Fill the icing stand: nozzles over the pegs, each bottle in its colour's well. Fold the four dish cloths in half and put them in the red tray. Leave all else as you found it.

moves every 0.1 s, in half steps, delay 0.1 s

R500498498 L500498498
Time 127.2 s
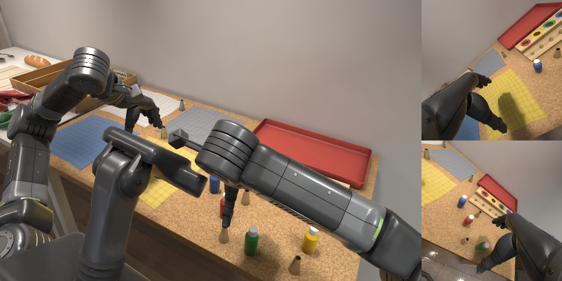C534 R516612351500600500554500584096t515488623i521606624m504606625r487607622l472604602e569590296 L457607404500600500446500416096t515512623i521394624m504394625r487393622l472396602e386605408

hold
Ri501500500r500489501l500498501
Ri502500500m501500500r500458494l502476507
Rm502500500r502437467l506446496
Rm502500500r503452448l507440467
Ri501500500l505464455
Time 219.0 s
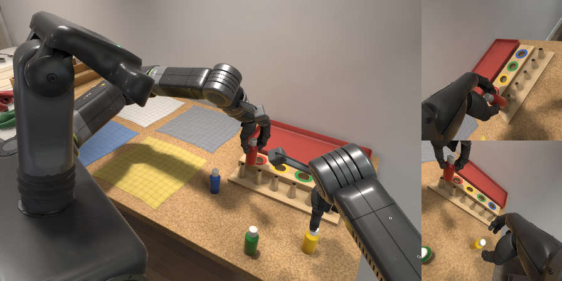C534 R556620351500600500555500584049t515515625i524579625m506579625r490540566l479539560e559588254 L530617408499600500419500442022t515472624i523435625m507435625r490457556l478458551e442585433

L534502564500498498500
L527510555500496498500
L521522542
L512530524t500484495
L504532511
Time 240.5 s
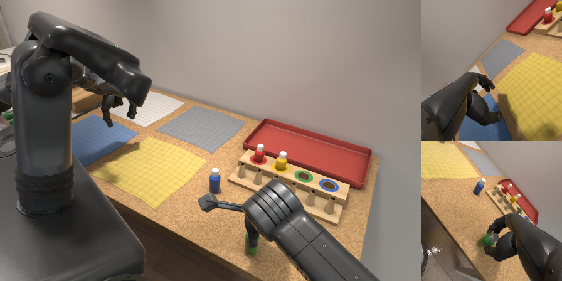C534 R524634349500600500519500598022t515528624i524565626m506565625r490540558l479540553e560595257 L434615436499600500436500423055t515488624i524418625m507417625r490460566l478460559e347599414

R502450500
R504446503t502518495r500501499l500501499
R512442514500504500500
R523444530500506500500
R539460547500508500500r499502499
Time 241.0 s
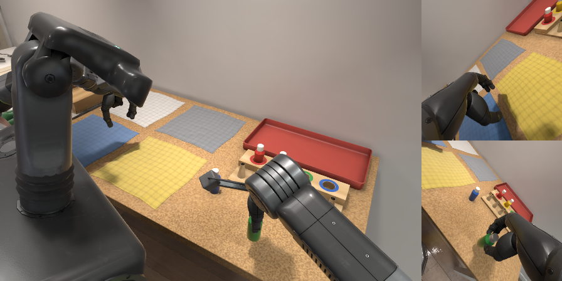C534 R525622351500600500520500598022t515528624i524565626m506565625r490542556l478541551e560589260 L434615436499600500436500423055t515488624i524418625m507417625r490460566l478460559e347599414

R549480559500508500500
R552492565500510500500
R554496568500512500500e504496551
R552498565500512498500e499490553
R554498566502514498500
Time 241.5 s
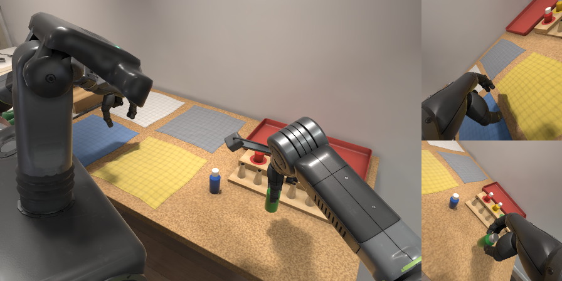C534 R535617364500600499527501596022t515528624i524565626m506565625r489543556l478542551e561586272 L434615436499600500436500423055t515488624i524418625m507417625r490460566l478460559e347599414

R554498566502514498500
R554500566502514498500
R554498568502514498500
R554498568502514500500
R552498565500512500500e488496559
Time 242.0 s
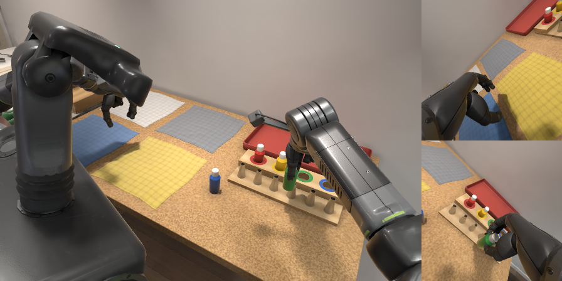C534 R549617382500600499538501592022t515528624i524565626m506565625r489543556l478542551e560586286 L434615436499600500436500423055t515488624i524418625m507417625r490460566l478460559e347599414

R550498563500510498500e484492558
R547498558502510498500e483492554
R542500552502510498500e483500552
R536514542502508498500e487510544
R527526533502506498500
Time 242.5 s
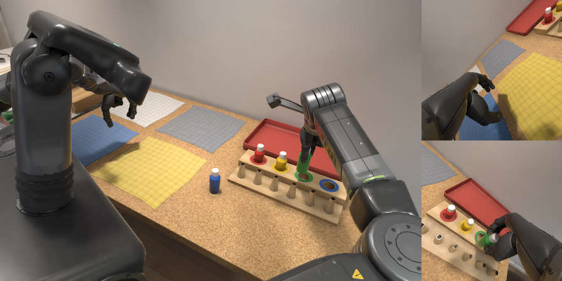C534 R563617400500600499548501588022t515528624i524565626m506565625r489543556l478542551e556585301 L434615436499600500436500423055t515488624i524418625m507417625r490460566l478460559e346599414

R517530519
R507530505
R502526498500502500500 L499496496
R498518498
R498508498
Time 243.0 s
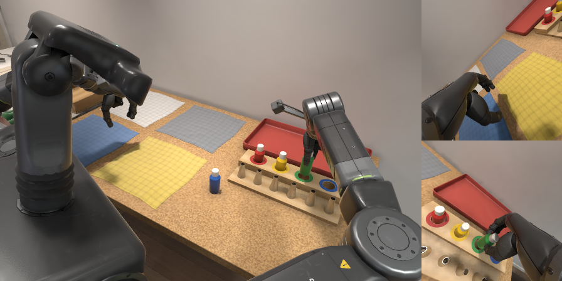C534 R568625405500600499551500586022t515528624i524565626m506565625r489543556l478542551e555589306 L434615436499600500436500423055t515488624i524418625m507417625r490460566l478460559e346599414

hold
hold
hold
R500500498
R502504498
R502506498
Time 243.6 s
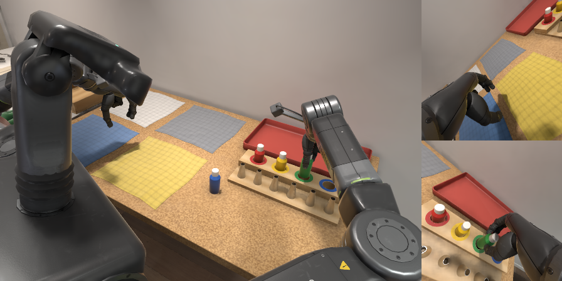C534 R567627405500600499551500586022t515528624i524565626m506565625r489543556l478542551e556590306 L434615436499600500436500423055t515488624i524418625m507417625r490460566l478460559e346599414

R500508498
R499510496
R499512496
R501512496
R500512498
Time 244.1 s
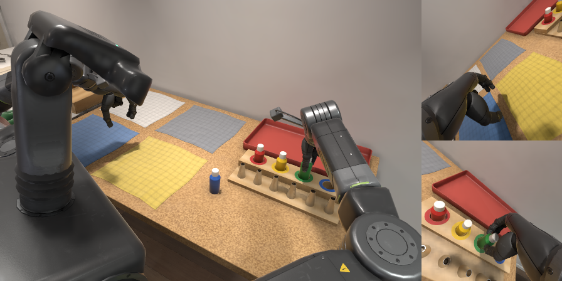C534 R568630405500600499551500586022t515528624i524565626m506565625r489543556l478542551e556591306 L434615436499600500436500423055t515488624i524418625m507417625r490460566l478460559e346599414

R500510498
R498508498
R498506498
R500506498t503518495
hold
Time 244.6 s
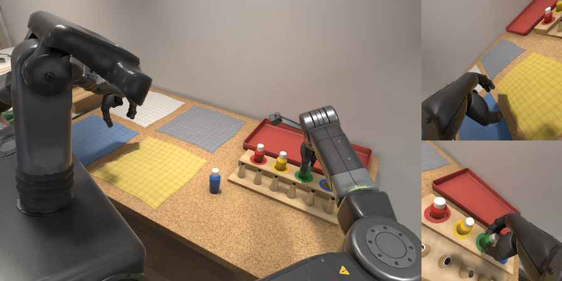C534 R568633405500600499551500586022t515528624i524565626m506565625r489543556l478542551e556593305 L434615436499600500436500423055t515488624i524418625m507417625r490460566l478460559e346599414

hold
hold
Rt502513497i499492498m500494498
Rt501505499i500497499m500498499
Rt500499500i500501500m500501500
Rt500499500i500502500
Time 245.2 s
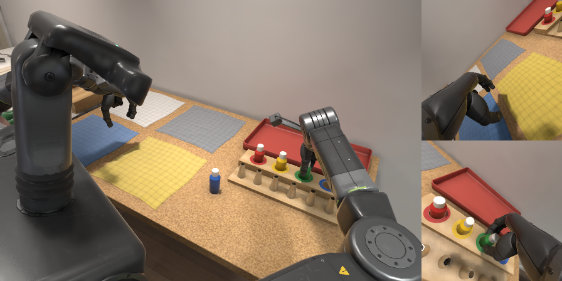C534 R568633405500600499551501586023t516527625i524565626m506565625r489543556l478542551e556593306 L434615436499600500436500423055t515488624i524418625m507417625r490460566l478460559e346599414

Rt500499500i499502500m500502500
Rt500498500i500502500m500502500
Rt500495500i500505500m500506500r500499501l500499501
Rt500490500i500510500m500510500r500499502
Rm500509500r500498506l501498505
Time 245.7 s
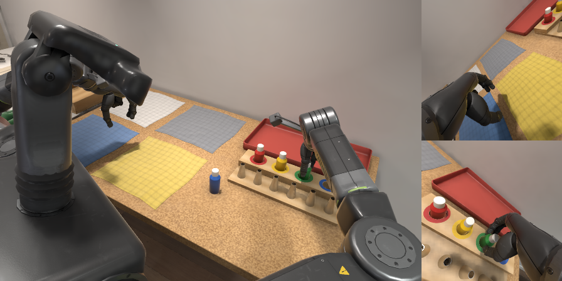C534 R568633405500600499551501586030t516524625i524570626m506569626r490543556l478541551e556593306 L434615436499600500436500423055t515488624i524418625m507417625r490460566l478460559e346599414

Rt499495500r500499504l501499504
Rr500499506
Rr500499505l501499503
hold
Rl501499502
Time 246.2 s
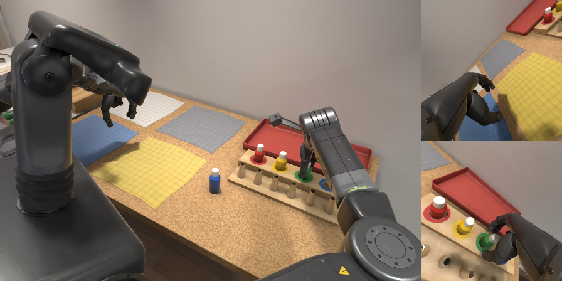C534 R568633405500600499551501586047t515515625i524578626m506578626r490540564l478539556e556593306 L434615436499600500436500423055t515488624i524418625m507417625r490460566l478460559e346599414

Rr500500501l500500502
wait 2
R499488496
R499476496
R500464498e498478502
R500456498
